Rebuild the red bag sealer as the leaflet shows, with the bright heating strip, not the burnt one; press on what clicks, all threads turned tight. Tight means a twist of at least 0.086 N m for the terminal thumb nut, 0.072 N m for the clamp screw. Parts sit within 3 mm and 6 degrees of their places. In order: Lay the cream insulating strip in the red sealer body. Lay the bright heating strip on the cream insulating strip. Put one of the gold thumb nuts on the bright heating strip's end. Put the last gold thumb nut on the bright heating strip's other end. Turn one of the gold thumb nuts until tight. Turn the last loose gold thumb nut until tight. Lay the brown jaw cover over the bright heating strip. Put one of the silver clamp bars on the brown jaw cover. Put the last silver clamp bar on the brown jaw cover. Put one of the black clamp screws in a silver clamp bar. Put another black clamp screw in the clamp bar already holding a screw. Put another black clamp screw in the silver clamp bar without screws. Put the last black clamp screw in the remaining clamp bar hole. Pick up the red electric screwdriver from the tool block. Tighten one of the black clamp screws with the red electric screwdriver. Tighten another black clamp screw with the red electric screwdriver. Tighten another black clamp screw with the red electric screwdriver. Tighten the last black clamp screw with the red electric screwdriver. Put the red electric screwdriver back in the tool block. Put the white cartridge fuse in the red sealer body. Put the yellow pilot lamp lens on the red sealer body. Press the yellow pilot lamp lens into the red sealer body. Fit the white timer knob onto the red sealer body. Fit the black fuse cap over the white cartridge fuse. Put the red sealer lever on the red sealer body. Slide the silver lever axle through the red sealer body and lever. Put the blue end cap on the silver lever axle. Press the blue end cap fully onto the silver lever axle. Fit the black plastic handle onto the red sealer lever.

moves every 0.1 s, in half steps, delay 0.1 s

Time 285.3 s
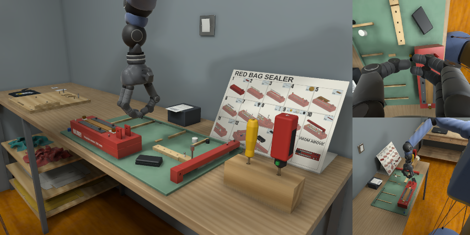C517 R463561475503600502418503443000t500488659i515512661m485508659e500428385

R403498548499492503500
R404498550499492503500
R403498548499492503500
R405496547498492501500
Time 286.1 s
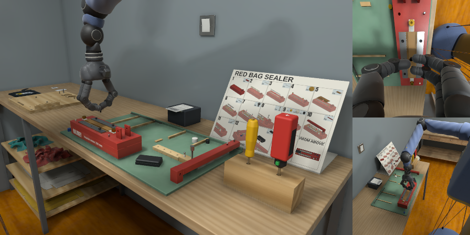C517 R422561495501600501425501434000t500487659i515511660m485508659e490434424

R410504545498492501500e461524579
R423518539500494500500e465530564
R442534528501494502500
R469540514
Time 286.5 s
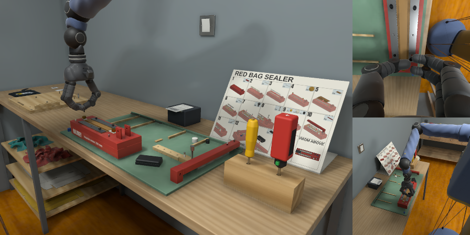C517 R406566503500600500428500430000t500487660i515511660m485508659e481440439

R489538505
R497524499
hold
hold
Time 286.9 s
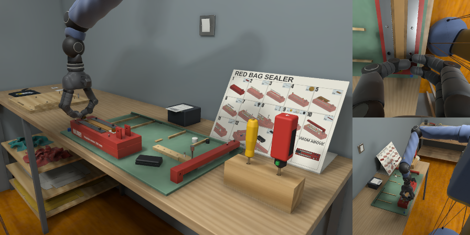C517 R405571504499600500428499430000t500487660i515511660m485508659e480444440

hold
hold
hold
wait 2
R501506497507500492500
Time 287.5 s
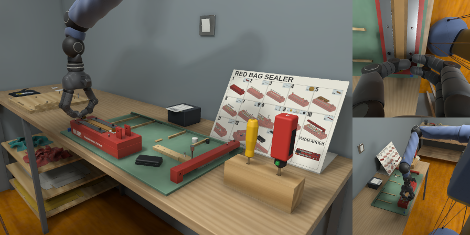C517 R405571504499600500428500430000t500487660i515511660m485508659e480444440

R505512496516500486500
R503512497
R499508498505500498500
hold
